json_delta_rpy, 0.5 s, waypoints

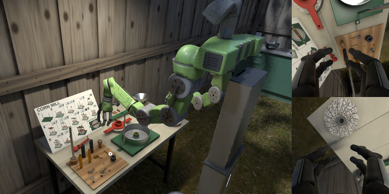R 457 -375 130, 12 -7 -99, 50 86 0, 52, tips 19 -34 147, 18 34 147, -18 34 147, -18 -34 147. L 573 245 183, 3 20 -98, -95 31 3, 40, tips 19 28 146, 18 -28 146, -18 -28 146, -18 28 146. Base. Camera -283 918 932, 55 -70 -46, -76 -65 7

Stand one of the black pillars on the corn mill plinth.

{"right": {"position": {"x": 0.3, "y": 0.1, "z": -0.3}, "thumb": {"thumb_x": -0.8, "thumb_y": -0.4, "thumb_z": 0.0}, "index": {"index_x": 0.0, "index_y": -0.2, "index_z": 0.4}, "middle": {"middle_x": 0.0, "middle_y": -0.1, "middle_z": 0.1}, "ring": {"ring_x": 0.0, "ring_y": 0.1, "ring_z": 0.1}}, "left": {"position": {"x": 2.0, "y": 114.8, "z": -46.3}, "rotation": {"roll": 4.0, "pitch": -2.7, "yaw": 25.3}, "thumb": {"thumb_x": 0.0, "thumb_y": 0.0, "thumb_z": -0.1}, "index": {"index_x": 0.0, "index_y": -0.9, "index_z": -0.1}, "middle": {"middle_x": 0.0, "middle_y": -0.1, "middle_z": -0.1}, "ring": {"ring_x": 0.0, "ring_y": 0.1, "ring_z": -0.1}}, "base": {"forward": 0.1, "left": 0.1, "turn_left": 0.0}}
